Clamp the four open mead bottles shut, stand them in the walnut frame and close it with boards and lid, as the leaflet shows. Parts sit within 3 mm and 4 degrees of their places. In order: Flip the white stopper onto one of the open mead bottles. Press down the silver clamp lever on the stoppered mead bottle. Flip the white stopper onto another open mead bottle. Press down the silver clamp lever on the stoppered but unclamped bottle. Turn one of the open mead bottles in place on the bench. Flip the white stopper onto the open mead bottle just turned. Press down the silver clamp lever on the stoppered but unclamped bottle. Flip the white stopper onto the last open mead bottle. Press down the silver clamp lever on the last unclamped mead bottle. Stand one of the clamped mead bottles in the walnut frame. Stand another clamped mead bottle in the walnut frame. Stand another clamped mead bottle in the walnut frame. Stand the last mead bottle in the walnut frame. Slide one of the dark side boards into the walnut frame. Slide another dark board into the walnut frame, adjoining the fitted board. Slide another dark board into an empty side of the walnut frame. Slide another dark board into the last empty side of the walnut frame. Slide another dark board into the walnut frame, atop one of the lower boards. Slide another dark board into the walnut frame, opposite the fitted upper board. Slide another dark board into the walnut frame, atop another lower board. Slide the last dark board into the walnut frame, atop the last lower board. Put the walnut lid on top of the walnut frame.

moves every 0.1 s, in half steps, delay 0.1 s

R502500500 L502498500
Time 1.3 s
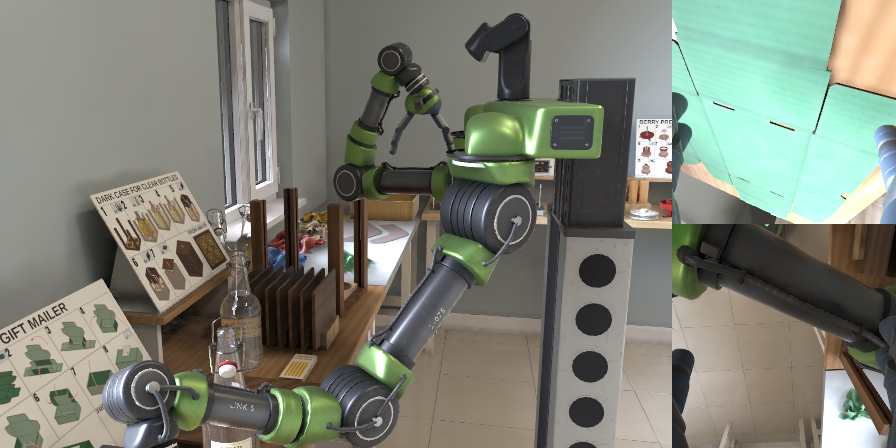C512 R554535659500600500402500519126t500425646i512574647m488574647e514559683 L430645419461588472591533476126t500575645i512426647m488426647e507617480

R502498502 L502496500
R502492502e498496498 L502490500e498492500
R504484501e498488498 L502482500e498484500
R504476499e497478496 L502474500e498474500
R504468499e497472496 L502466502e498466500
R502460500e497464496 L502460502e498458500
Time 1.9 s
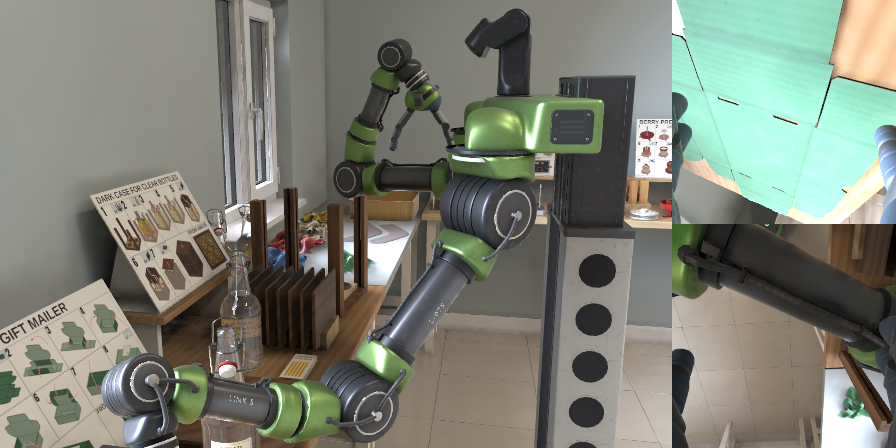C512 R554531659500600500402500519126t500425646i512574647m488574647e514555683 L430641419461588472591533476126t500575645i512426647m488426647e507613480

R502452502e497456496 L502452502e498452500
R502446502e498448498 L502444500e498448500
R504438501e498440498 L502436500e496446499
R504442499e498444498 L502440500e496446499
R504444499e497448496 L502444500e498446500
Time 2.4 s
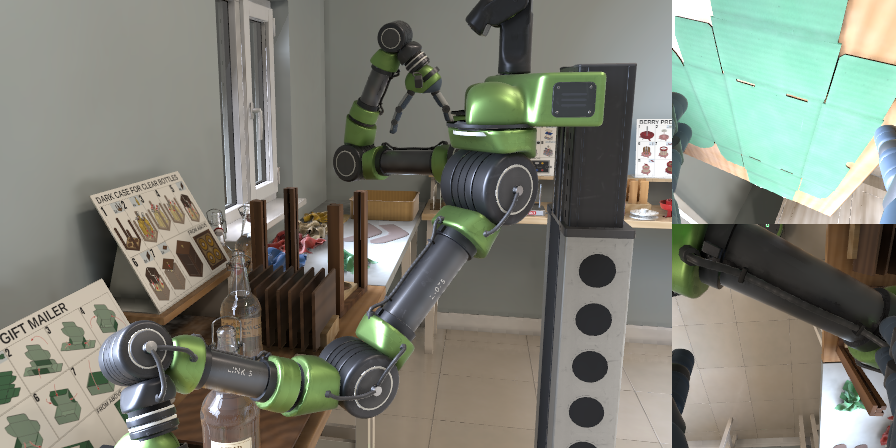C512 R554519659500600500402500519126t500425646i512574647m488574647e514543683 L430629419461588472591533476126t500575645i512426647m488426647e507602480

R502446500e497450496 L502446502e498446500
R502448502e497450496 L502446502e498446500
R502448502e497452496 L502446502e498448500
R502452502e497454496 L502450500e498448500
R502450500e497452496 L502448500e498448500
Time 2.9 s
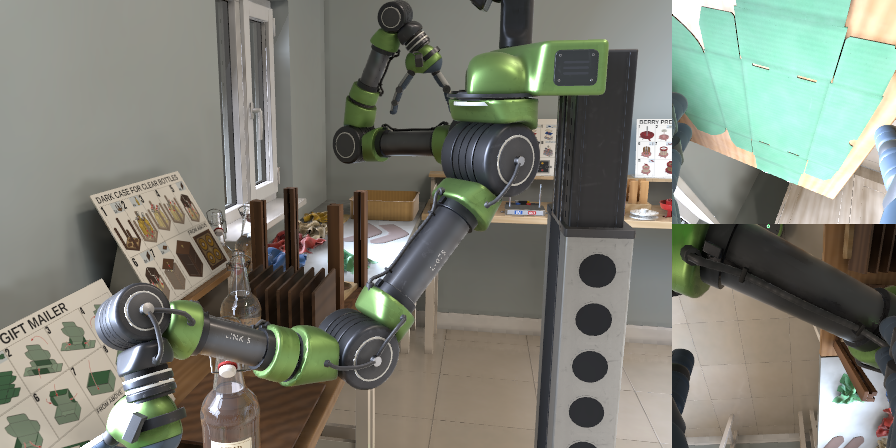C512 R554507659500600500402500519126t500425646i512574647m488574647e514531683 L430617419461588472591533476126t500575645i512426647m488426647e507591480

R504450499e497454496 L502450500e498448500
R504448499e498450498 L502446500e498448500
R504450501e498452498 L502448500e498448500
R502450502e498454498 L502448502e498448500
R502448502e497452496 L502446502e498448500
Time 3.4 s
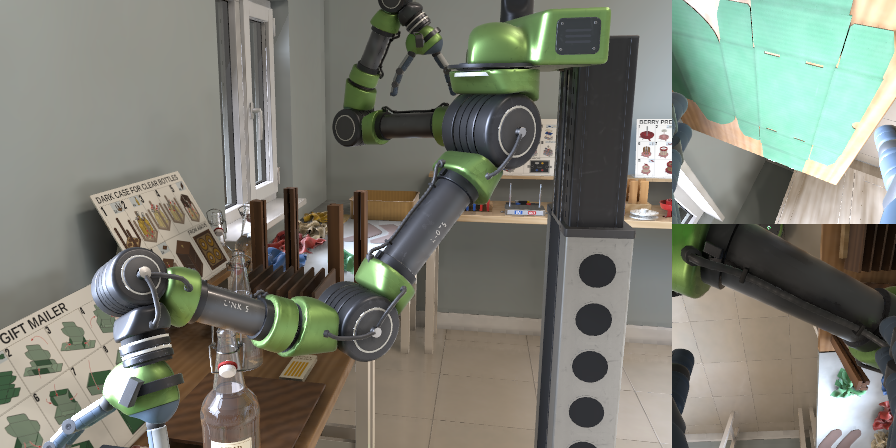C512 R554497659500600500402500519126t500425646i512574647m488574647e514522683 L430607419461588472591533476126t500575645i512426647m488426647e507582479

R502448502e497452496 L502448502e498448500
R504450499e497452496 L502448500e498448500
R504452499e497454496 L502450500e498448500
R504452499e497456496 L502450500e498450500
R502452502e497456496 L502450500e498450500
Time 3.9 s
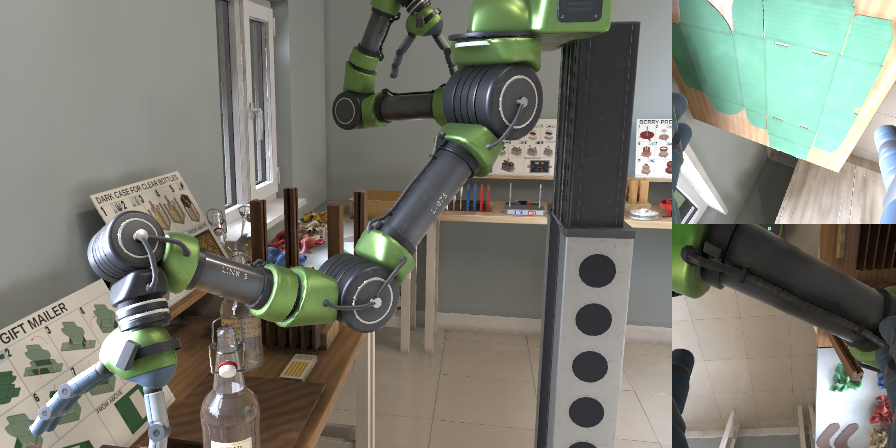C512 R554485659500600500402500519126t500425646i512574647m488574647e514509683 L430595419461588472591533476126t500575645i512426647m488426647e507568480

R502452502e497456496 L502450502e498450500
R502448502e497452496 L502448502e498448500
R504450501e497452496 L504448501e498448500
R504448499e497450496 L504448499e498448500
R504452499e497454496 L504450499e498448500
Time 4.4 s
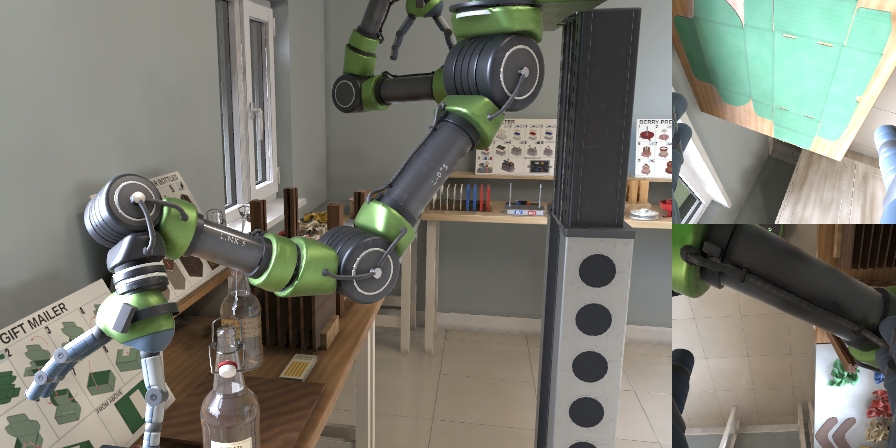C512 R554475659500600500402500519126t500425646i512574647m488574647e514500683 L430585419461588472591533476126t500575645i512426647m488426647e507560480

R504450499e497454496 L502448500e498448500
R504450501e497454496 L502448502e498448500
R502450502e497452496 L502448502e498448500
R502448502e497452496 L502446502e498448500
R504450501e497454496 L502448500e498448500
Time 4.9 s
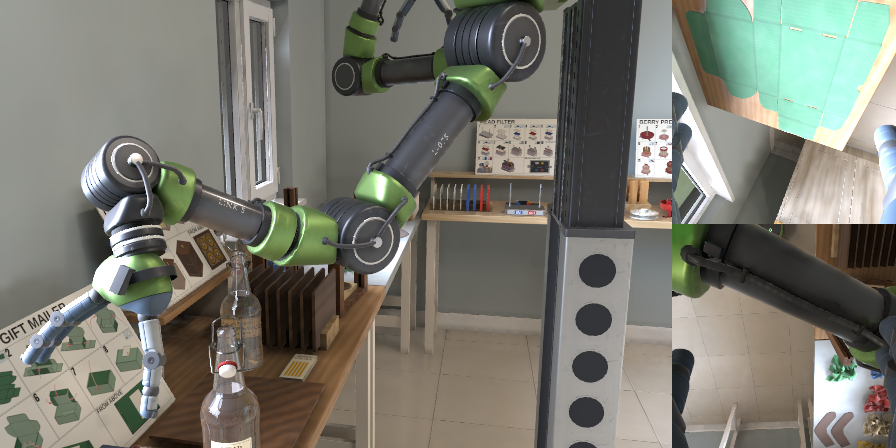C512 R554464659500600500402500519126t500425646i512574647m488574647e514489683 L430574419461588472591533476126t500575645i512426647m488426647e507549480

R504450499e497452496 L502448500e498448500
R504450499e497452496 L502448500e498448500
R504450499e497452496 L502448500e498448500
R504450501e497454496 L502448500e498448500
R504450501e497454496 L502450502e498448500
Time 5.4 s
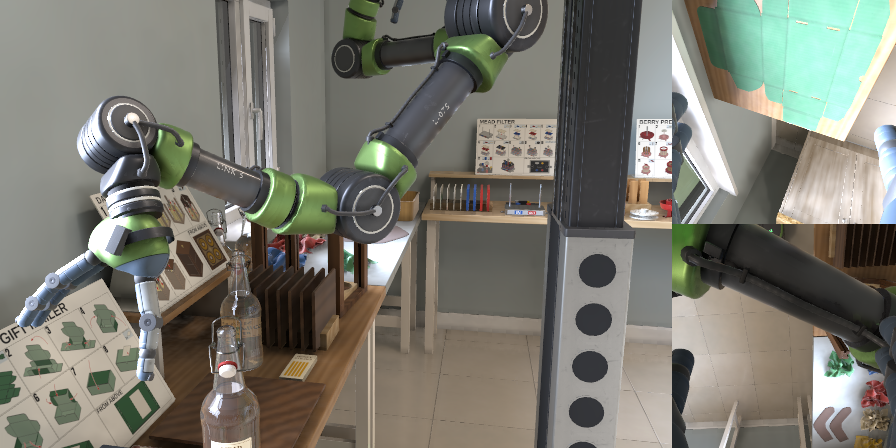C512 R554452659500600500402500519126t500425646i512574647m488574647e514476683 L430562419461588472591533476126t500575645i512426647m488426647e507535480

R502454502e497458496 L502454502e500450502
R502460502e499464496 L504460501e500452502
R502470502e497474496 L504468499e500460502
R504478501 L502476500e500472500
R504486499 L502486500e498484500
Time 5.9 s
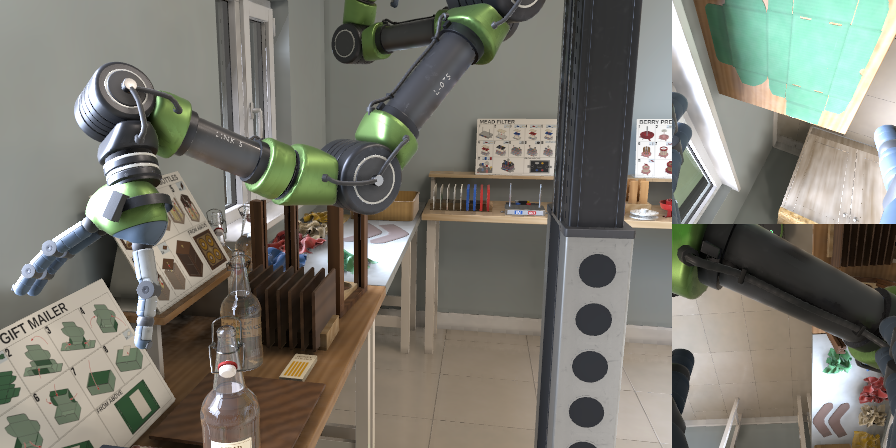C512 R554444659500600500402500519126t500425646i512574647m488574647e514468683 L430554419461588472591533476126t500575645i512426647m488426647e507526480

hold
hold
L502496502
hold
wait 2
R493510507506494491500 L502504510500494510500
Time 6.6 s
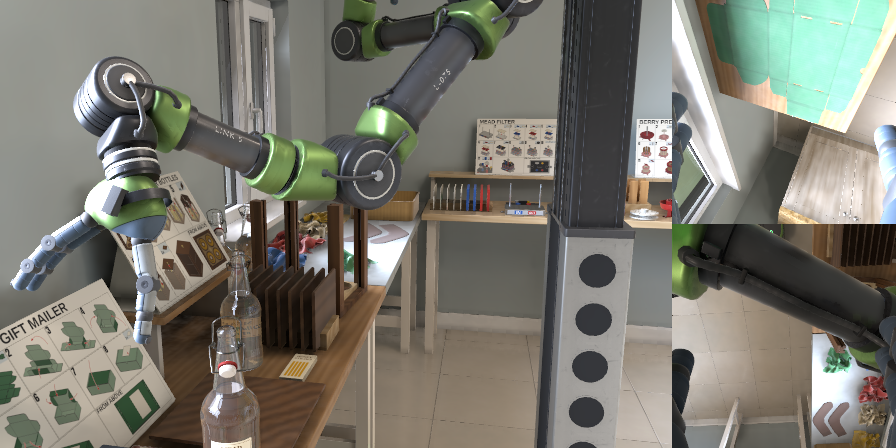C512 R554443659500600500402500519126t500425646i512574647m488574647e514467683 L430553419461588472591533476126t500575645i512426647m488426647e507525480

R480522516513486479500 L500512520502486522500
R463536523521476468500 L498524535505476538500
R452544529527468459500 L496530547508468547500
R445552532534464453500 L498532559513460550500
R441556535536462451500 L500528567517454550500
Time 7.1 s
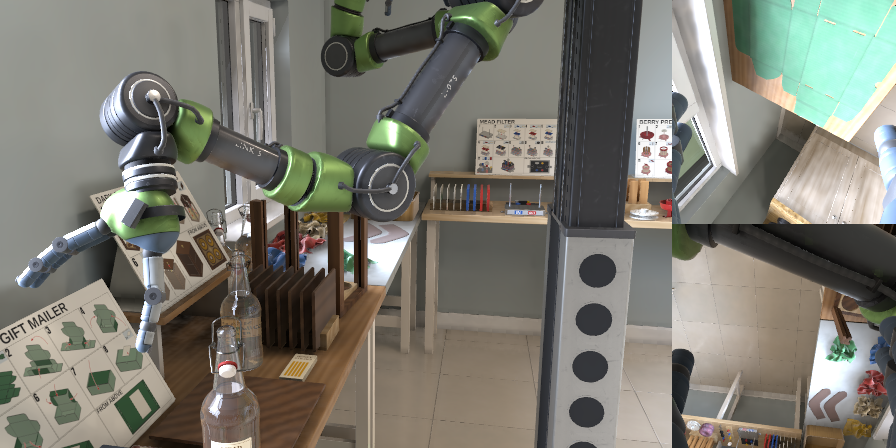C512 R548449662516598511402516508126t500425646i512574647m488574647e506480668 L429557424448580468585551488126t500575645i512426647m488426647e514532484

R442558537536462449500 L503522573524448544500
R444560538536462449500 L506516578529446539500
R444562538536462449500 L506510580532446533500
R442562539536460451500 L507506582536446528500
R440560539536460449500 L508502580541444523500
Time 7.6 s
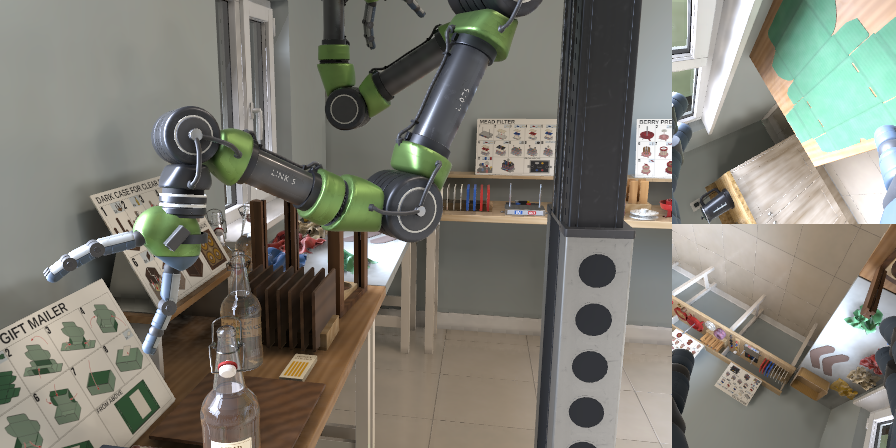C512 R536461671544578545416553490126t500425646i512574647m488574647e510512641 L428562440439567458561574529126t500575645i512426647m488426647e525541494

R440560539534460449500 L510500581544444519500
R442560537534460449500 L512496581545446514500
R442562537534458451500 L512492581547448512500
R444562538532458452500 L512488581548448510500
R444564538532458452500 L512488581550448505500
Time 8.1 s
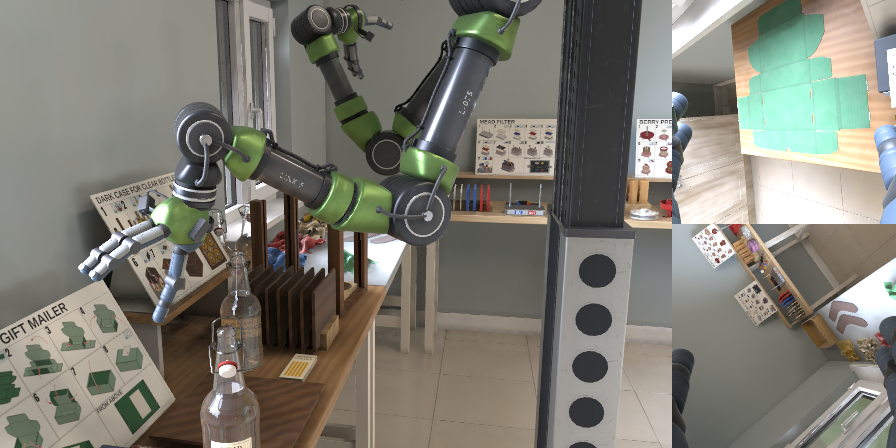C512 R520475681548538579451586488126t500425646i512574647m488574647e539539627 L430562460448574457525561575126t500575645i512426647m488426647e529543499

R446562538532458450500 L514486581551448503500
R446562538530456450500 L514484581553448501500
R448560538528456450500 L516482578555450498500
R448560538525454449500 L516482578555450498500
R445558536523454447500 L516482578555452498500
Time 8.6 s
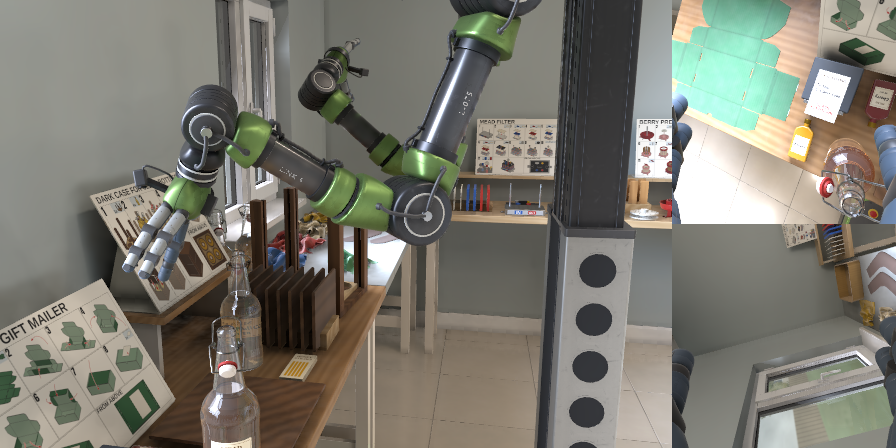C512 R507488690527502596490599501126t500425646i512574647m488574647e566549624 L433559478462588471490527596126t500575645i512426647m488426647e530544501

R444558536519454446500 L516482578555452498500
R442556537515454445500 L516482576557452498500
R442554539510456443500 L518482576556452496500
R442552539506458440500 L517482574554454496500
R444548538502460441500 L515482571552456497500
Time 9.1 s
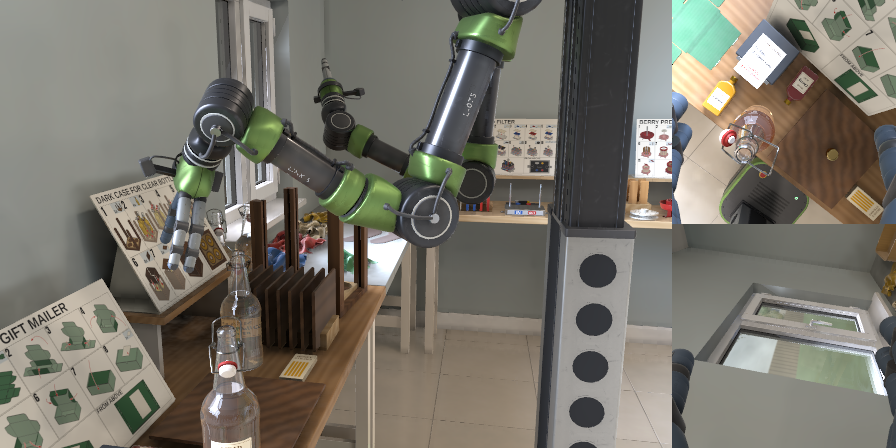C512 R493500698490486599529594516126t500425646i512574647m488574647e583550621 L436555496470595498454488588126t500575645i512426647m488426647e534546504

R445542536500462441500 L512486559544464496500
R447538534500464443500 L510488545534472498500
R449534531500466443500 L509494527520484498500
R451532531500468443500
R450530527500468445500
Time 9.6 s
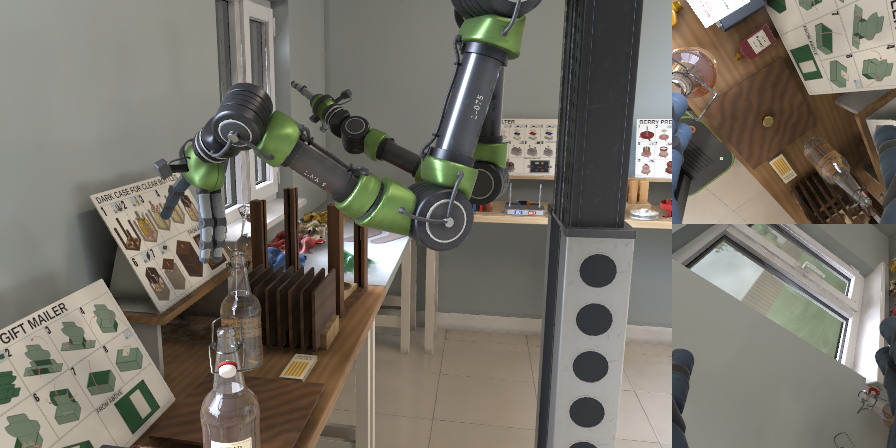C512 R480510705462496592559576527126t500425646i512574647m488574647e585550620 L438553507471594516436468570126t500575645i512426647m488426647e539547505

R450528525500468445500
R446532526498468443500
R443534524496468444500
R439536525493468440500
R436538526493470438500
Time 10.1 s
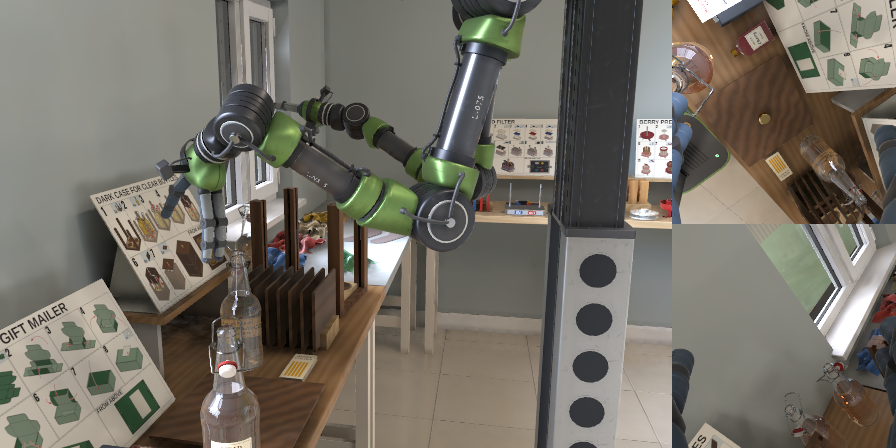C512 R466519711442520579578544546126t500425646i512574647m488574647e574550628 L438553507471594517435467569126t500575645i512426647m488426647e540547506

R434538526490474435500
R433540524490478431500
R435538522489482429500
R438536519489486427500
R441534512487490427500
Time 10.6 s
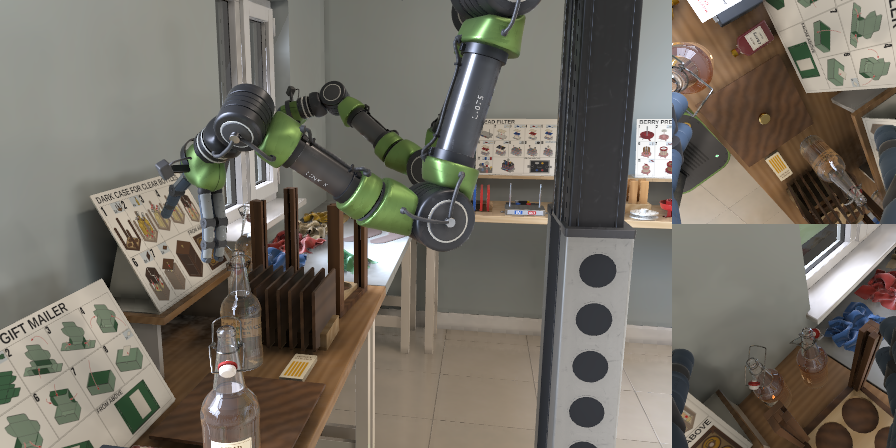C512 R451529716448553567581505558126t500425646i512574647m488574647e551541645 L438553507470594517435467569126t500575645i512426647m488426647e540547506

R443532510489494427500
R442528504489496429500
R441524502491498428500
R445520500492500434500
R451518499493500440500
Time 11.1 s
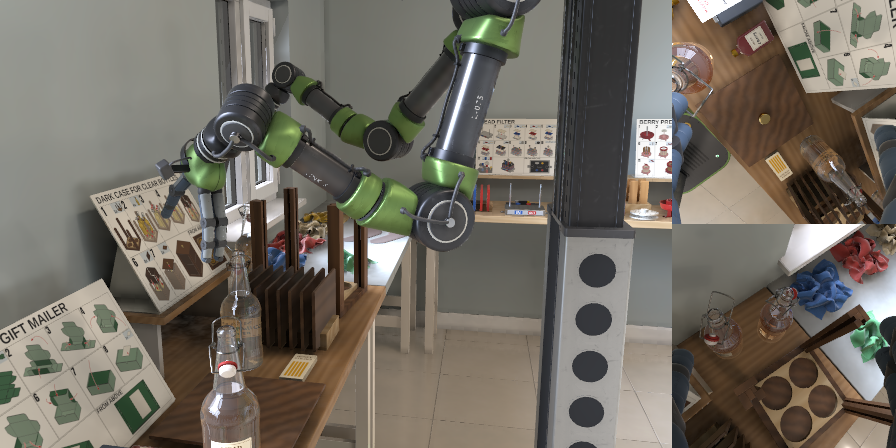C512 R439537718479577561572470562126t500425646i512574647m488574647e530526654 L438553507470594517435467569126t500575645i512426647m488426647e540547506

R461516499495500450500
R471512499497500458500
R485506497497500474500
hold
hold
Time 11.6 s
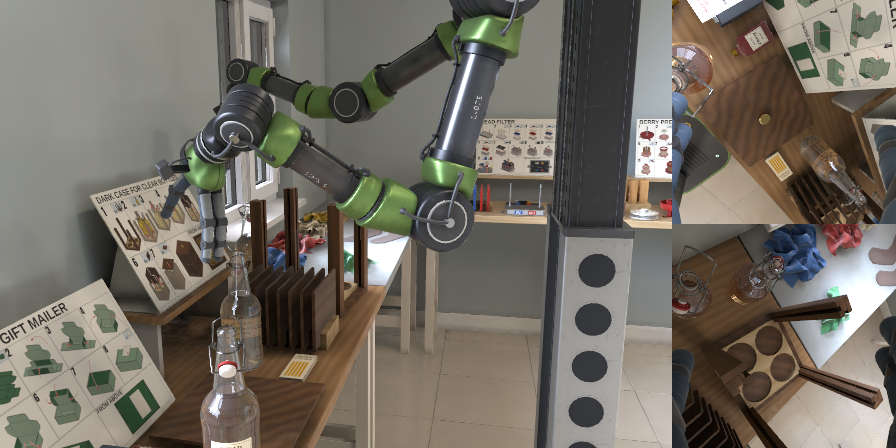C512 R431541718510581558557447563126t500425646i512574647m488574647e511503658 L438553507471594517435467569126t500575645i512426647m488426647e540547506

hold
hold
hold
hold
hold
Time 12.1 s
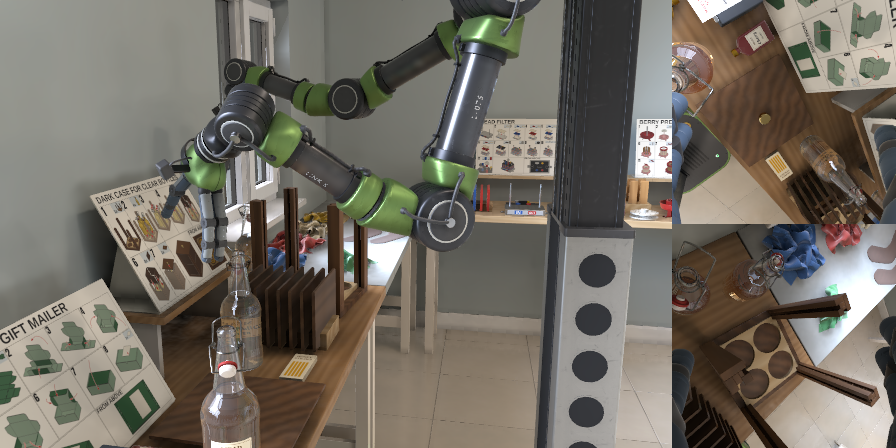C512 R431541718510581558556447563126t500425646i512574647m488574647e511503658 L438553507470594517435467569126t500575645i512426647m488426647e540547506

R506498497
hold
hold
hold
hold
R502498500 L508504499494506501500t500492500i500509500m500509500
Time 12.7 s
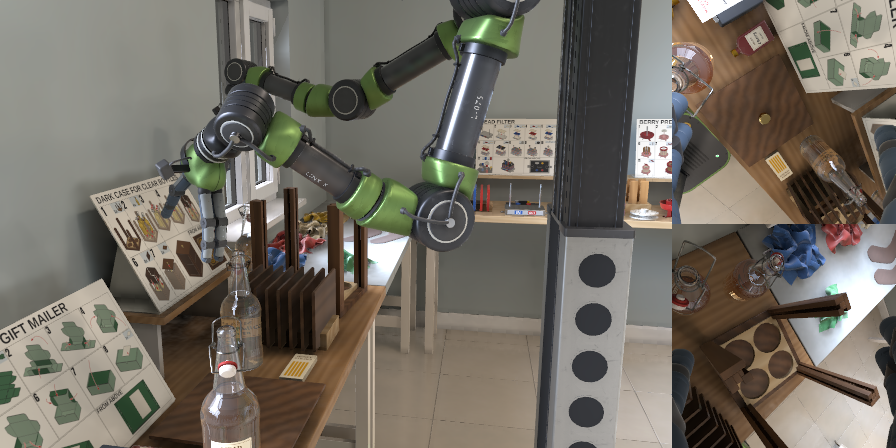C512 R431541718510581558556447563126t500425646i512574647m488574647e511504658 L438553507470594517435467569126t500575645i512426647m488426647e540547506

L516512497484514503500t500488500i500512500m500512500
L526522495472526505500t500489500i500511500m500511500
L534528496462534505500t500489500i500511500m500511500
L540532495454540506500t500489500i500511500m500511500
L544536494450542507500t500489500i500511500m500511500
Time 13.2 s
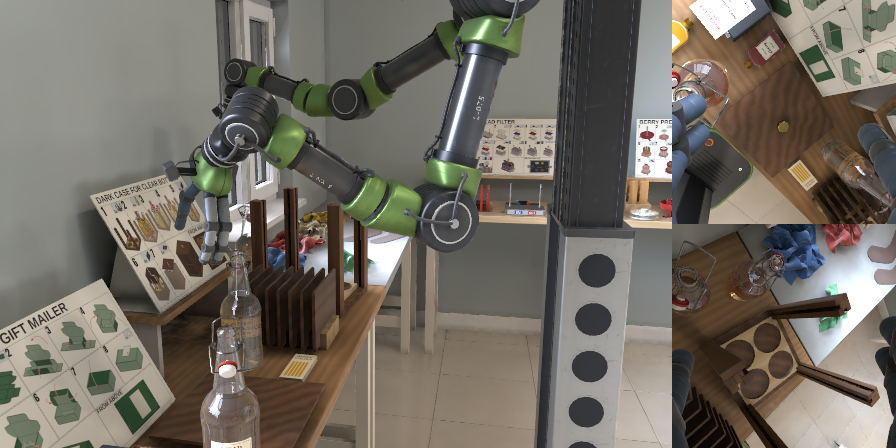C512 R431541718510581558556447563126t500425646i512574647m488574647e511504658 L443557506470595505448479583101t500560646i512442647m488442647e544548507

L543538492450544507500t500489500i500511500m500511500
L546538494450544505500t500490500i500510500m500510500
L545538492450544505500i500506500m500506500
L545538492450546505500t500499500i500502500m500502500
L545538492450546505500t500493499i500505499m500505499
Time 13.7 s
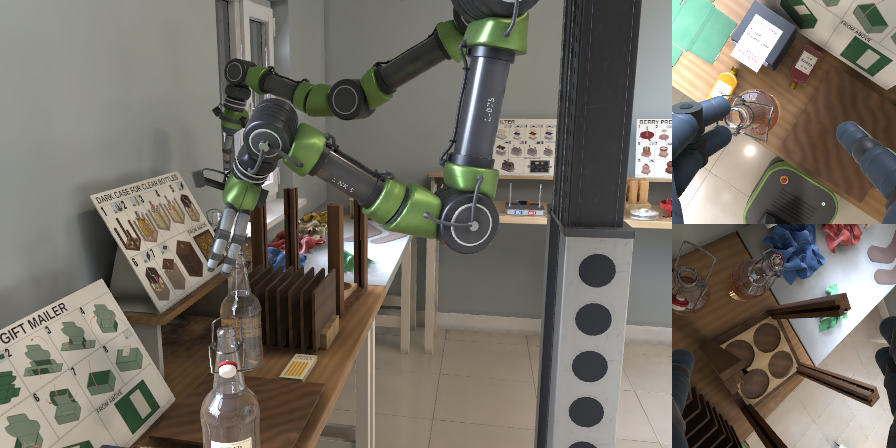C512 R431541718510581558556447563126t500425646i512574647m488574647e511503658 L452566504462590480480513597073t500545646i512456647m488456647e555550511

L543538492450546505500t500482498i500514499m500514499
L543538490452546503500t500496500i500504500m500504500
L543538490452546503500t500505500i500496500m500496500
L543536490452546503500
L543536490452546504500
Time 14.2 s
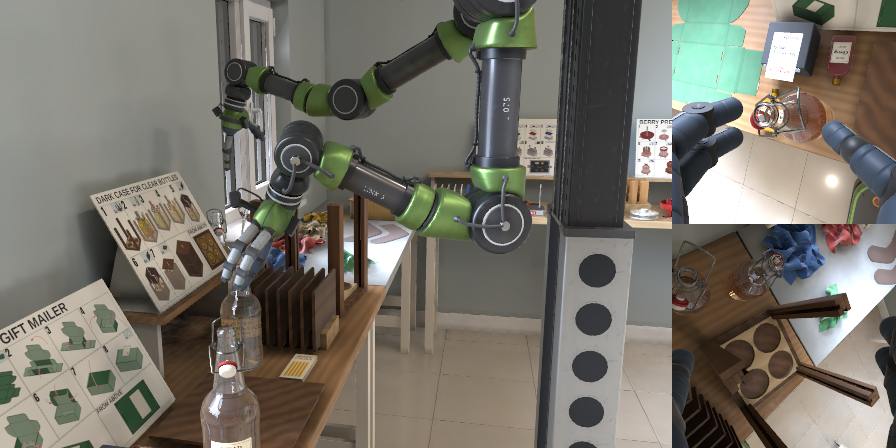C512 R431541718510581558556447564126t500425646i512574647m488574647e511503658 L461574502449578463513549586064t500540645i512460647m488460647e570550512

L543536488452546504500i500498500m500498500
L543536488452546503500
L541534489450546503500
L537534489452546503500
L530530488454544502500
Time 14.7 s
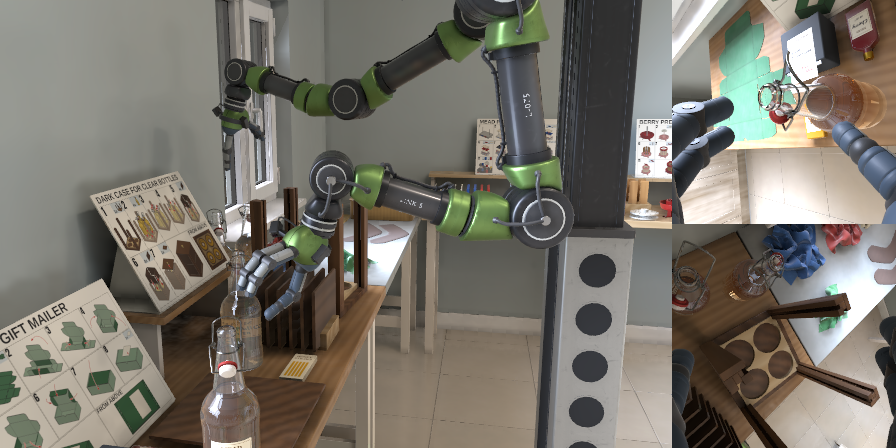C512 R431541718510581558556447564126t500425646i512574647m488574647e511503658 L469582500433561458537576553070t500544645i512457646m488457646e587547511

L522526488458542503500
L504522487470530503500
L489520486484516501500
L486514488
L491506494498500500500
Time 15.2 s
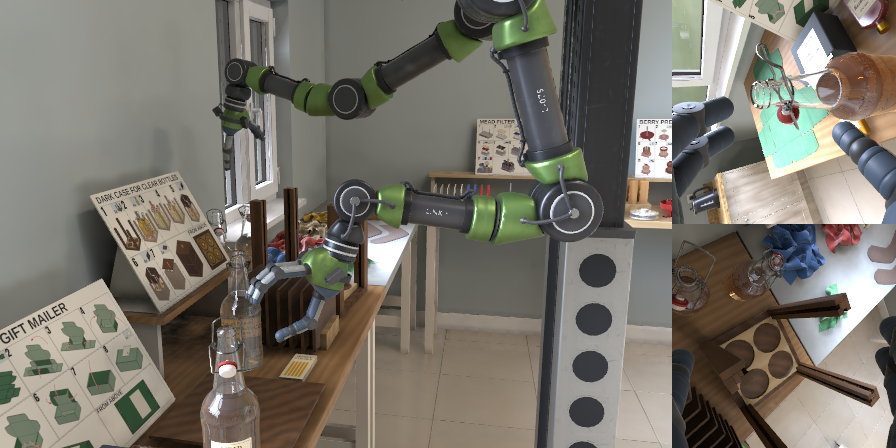C512 R431541718510581558556447564126t500425646i512574647m488574647e511503658 L471587498423550462544586524070t500544645i512457646m488457646e593546511

hold
hold
hold
hold
hold
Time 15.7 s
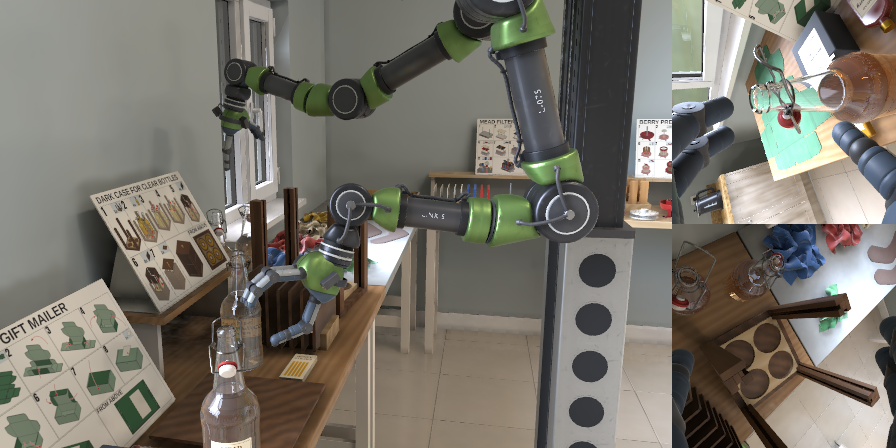C512 R431541718510581558556447564126t500425646i512574647m488574647e511503658 L470587497423550461544587523070t500544645i512457646m488457646e592546511

L504500497
hold
hold
hold
L496504480500502500500
L489514459
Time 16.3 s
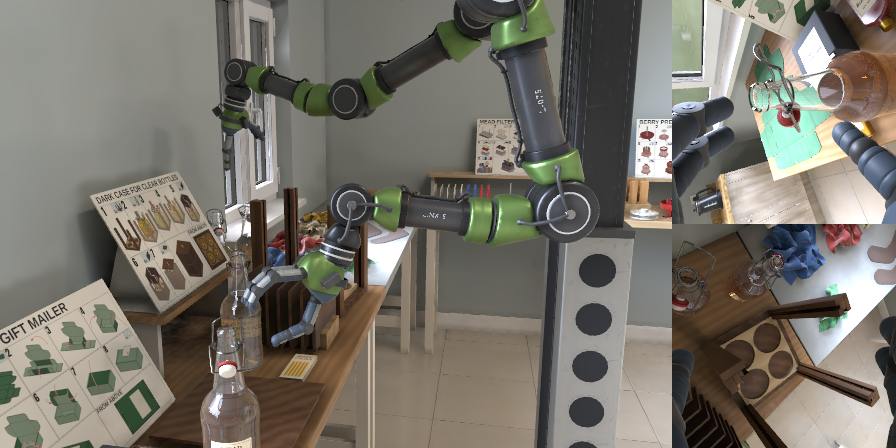C512 R431541718510581558556447564126t500425646i512574647m488574647e511503658 L470588496422550461545587523070t500544645i512457646m488457646e592546511

L481524436500502500500
L473532426500502500500
L465536429500502500500
L457538441500502500500
L452534458
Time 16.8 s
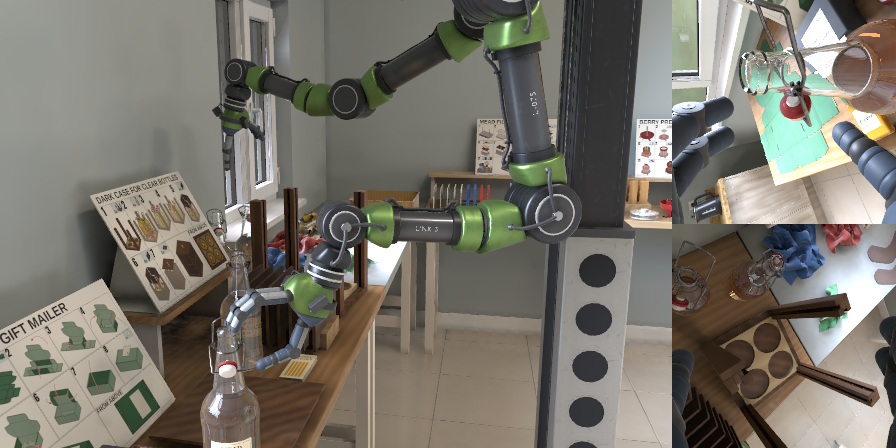C512 R431541718510581558556447564126t500425646i512574647m488574647e511503658 L463595482422550463545587522070t500544645i512457646m488457646e583548516

L450526470
L451514478
L456504481
L471488485
L486474490
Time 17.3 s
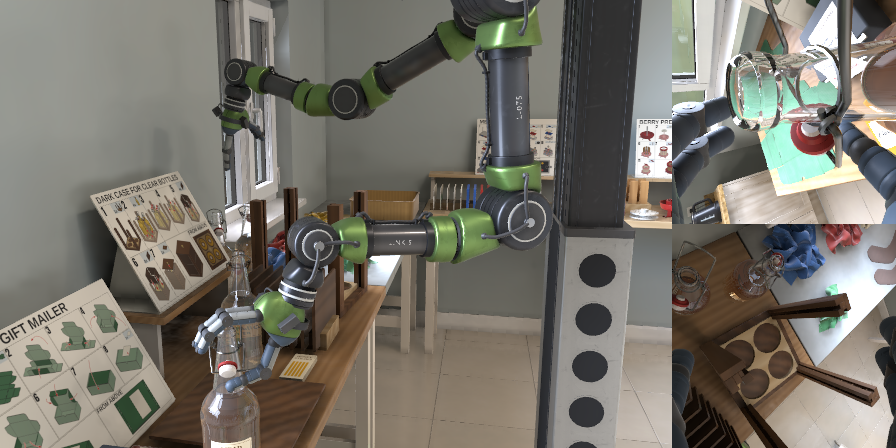C512 R431541718510581558556447564126t500425646i512574647m488574647e511503658 L452598477422550463545587522070t500544645i512457646m488457646e572550514

L497466492
L501462492
L503462491
L503464491
L501464494
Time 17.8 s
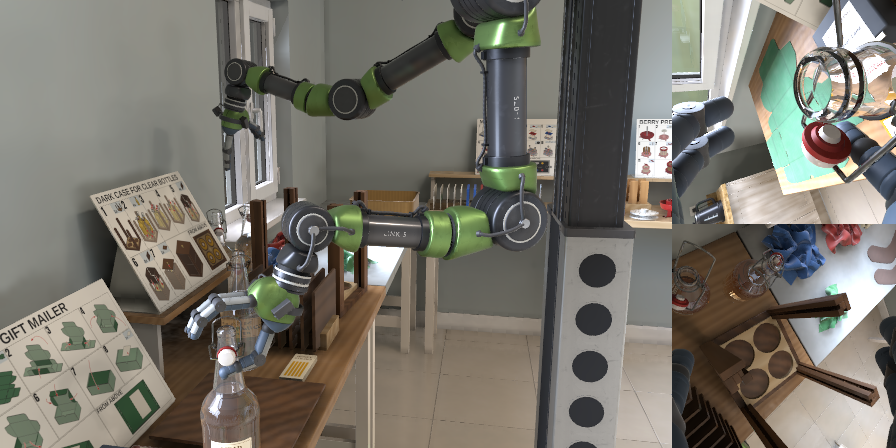C512 R431541718510581558556447564126t500425646i512574647m488574647e511503658 L452591476422550463545587522070t500544645i512457646m488457646e572550514

L501464496
L502462500
L502462502
L501464506t500500501
L500464510
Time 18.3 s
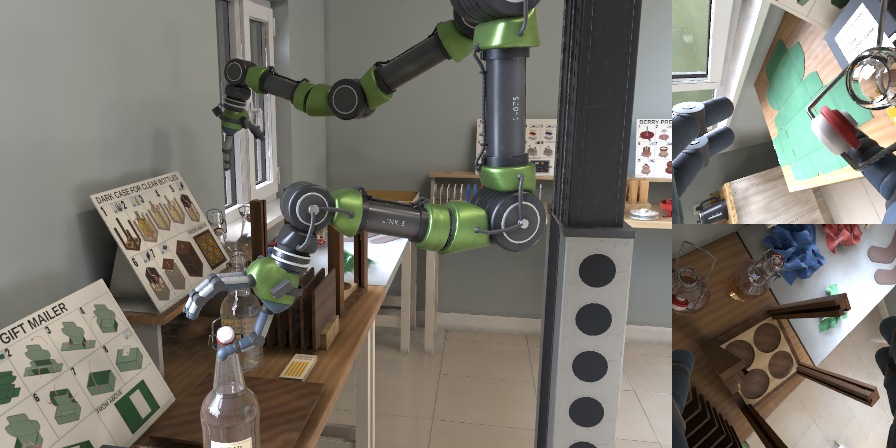C512 R431541718510581558556447563126t500425646i512574647m488574647e511503658 L452582476422550463545587522070t500544645i512457646m488457646e571550514

L500468514
L499470516
L499476516
L499478518t500500499
L499482518
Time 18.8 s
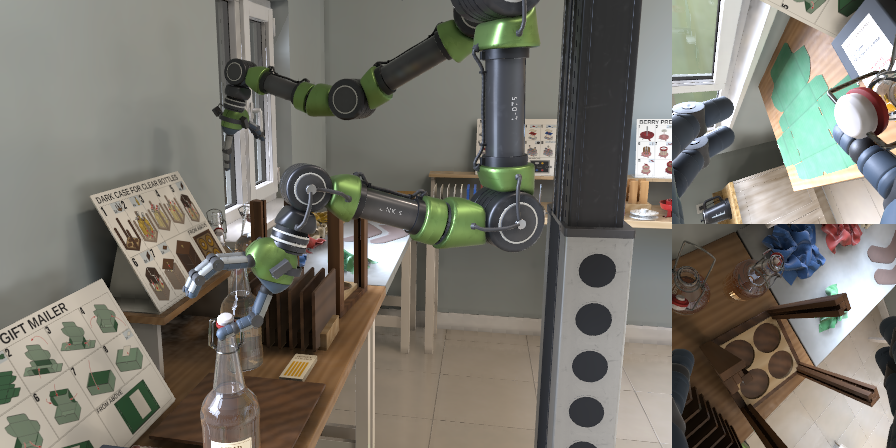C512 R431541718510581558556447564126t500425646i512574647m488574647e511503658 L451576479422550463545587522070t500544646i512457646m488457646e570550514

L501484516
L500484512
L501480506
L499474504
L497470505
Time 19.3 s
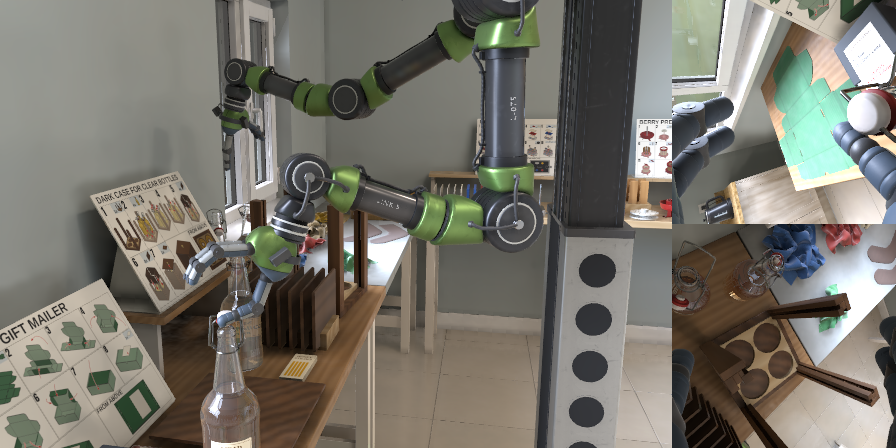C512 R431541718510581558556447563126t500425646i512574647m488574647e511503658 L451572482422550463545587521071t500545645i512457646m488457646e569550513

L491470518
L486476533
L481488550
L477502555
L476524549
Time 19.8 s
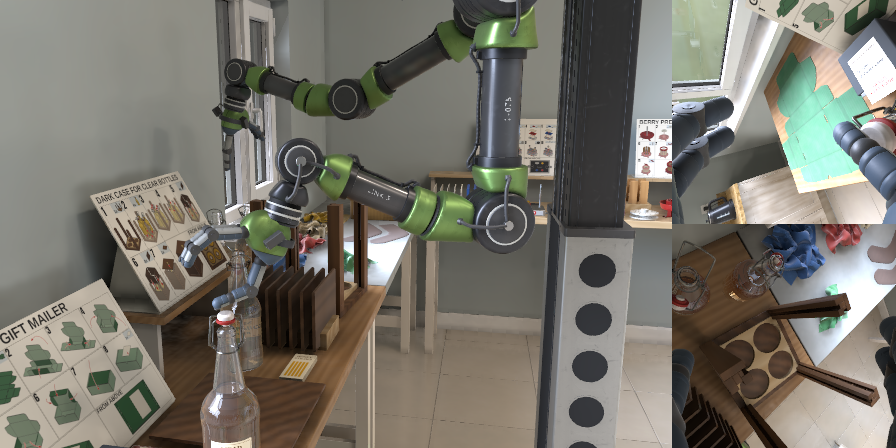C512 R431541718510581558556447563126t500425646i512574647m488574647e511503658 L447568490422550463545587522071t500544645i512457646m488457646e566550512

L474546537
L483558521
L491560508
L498556502
L502550500
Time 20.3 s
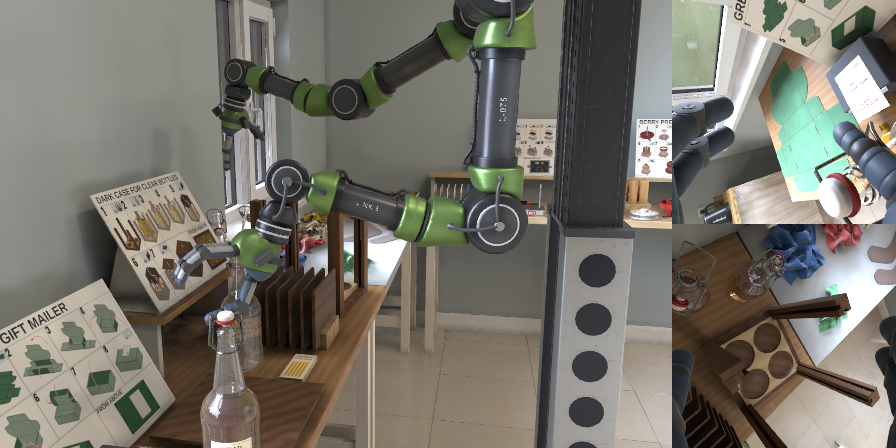C512 R431541718510581558556447564126t500425646i512574647m488574647e511503658 L443579495422550463545587522070t500544645i512457646m488457646e565550512

L504544499
L504538499
L502534498
L502532498t500501501
L502530498t500504501
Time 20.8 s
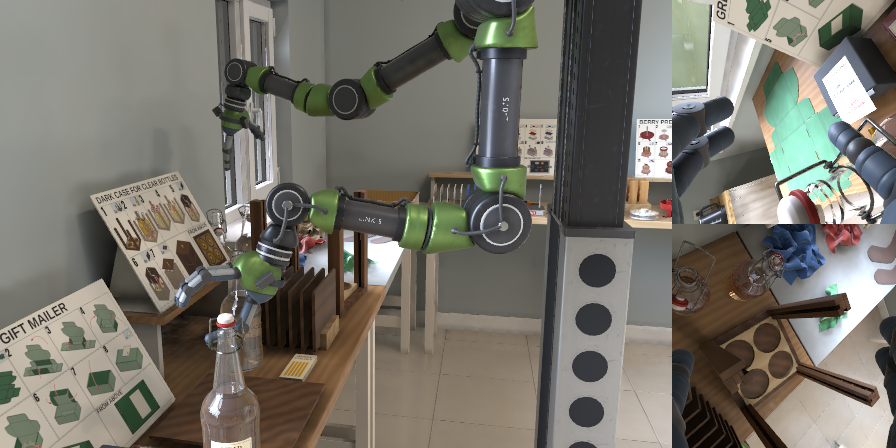C512 R431541718510581558556447564126t500425646i512574647m488574647e511503658 L443587495422550463545587522064t500538645i512457646m488457646e566550512

L502528498t500508501
L502528498t500511501
L501530496t500515501
L501532496t500519501
L501534496t500522500
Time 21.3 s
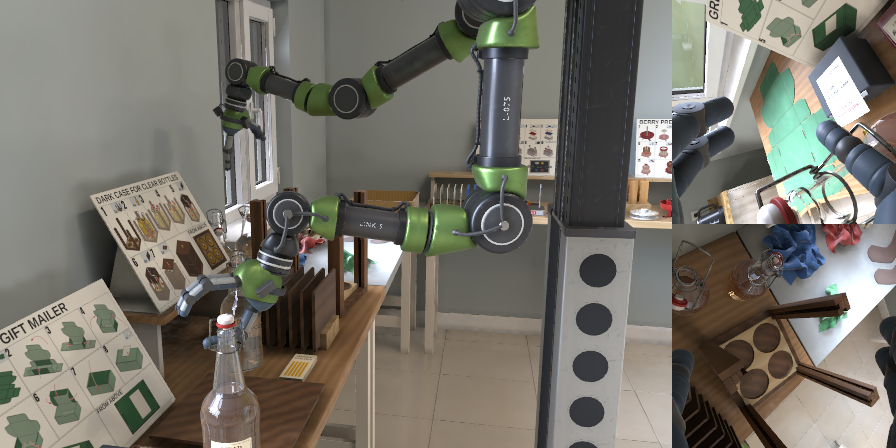C512 R431541718510581558556447564126t500425646i512574647m488574647e511503658 L443591495422550463545587522058t500531645i512457646m488457646e565550512

L503532495t500525500
L503530495t500528500
L505530493t500531499
Lt500533499
L507528493t500535498
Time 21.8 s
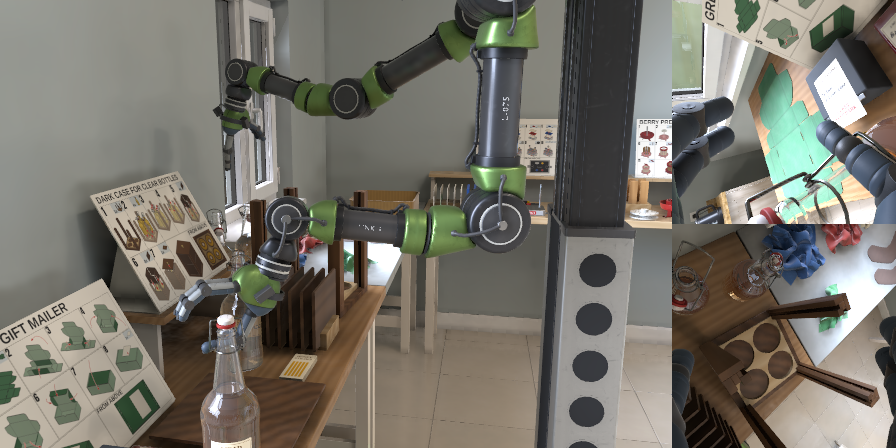C512 R431541719510581558557447564126t500425646i512574647m488574647e511503658 L442592496421550463545587522059t500533645i512457646m488457646e565550512

Lt500536497
Lt500537496
Lt500517497
Lt500487502
Lt500478503
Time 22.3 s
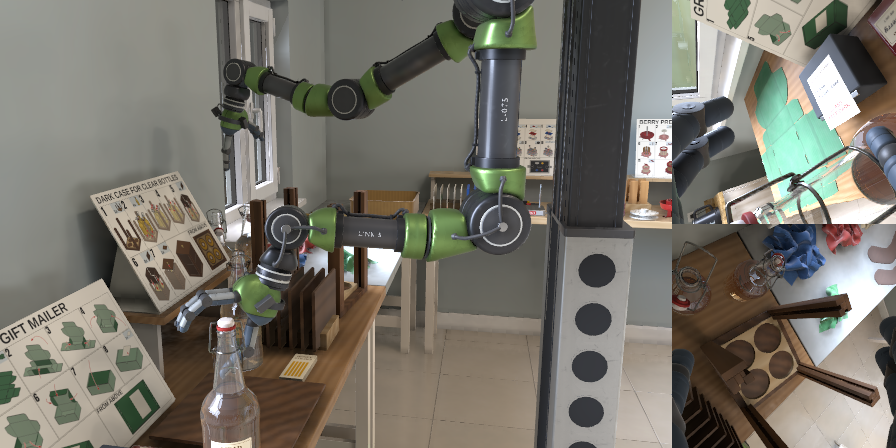C512 R431541718510581558556447564126t500425646i512574647m488574647e511503658 L443596495422550463545586522090t500564643i512457646m488457646e566551512

Lt500479502
Lt500485501
Lt500494500
R504502487502494500500t500508500i500492500m500492500 L504496501t500499500
R509508470504486499500t500512500i500488500m500488500 L514490510t500502500
